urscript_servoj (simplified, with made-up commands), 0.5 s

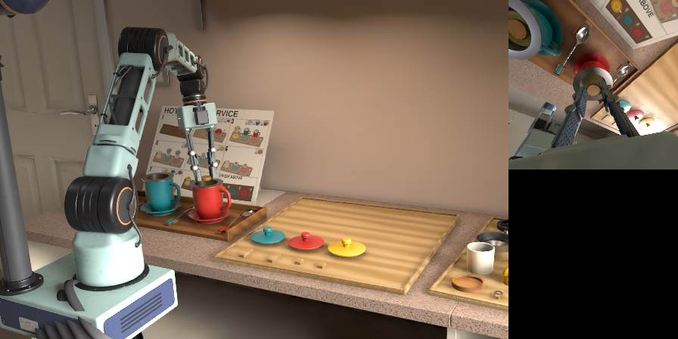R joints -12 36 9 74 -12 81 -31, 547 125 946, -13 -17 -98, 80 -60 -1, 29. Torso joints 259. Base. Camera -829 -866 1411, 82 50 -27, 50 -86 -6
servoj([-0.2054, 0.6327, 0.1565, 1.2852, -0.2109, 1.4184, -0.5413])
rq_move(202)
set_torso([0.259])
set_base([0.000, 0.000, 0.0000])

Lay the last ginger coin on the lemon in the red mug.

servoj([-0.2053, 0.6361, 0.1562, 1.2897, -0.2113, 1.4090, -0.5398])
rq_move(207)
set_base([0.000, 0.000, 0.0001])
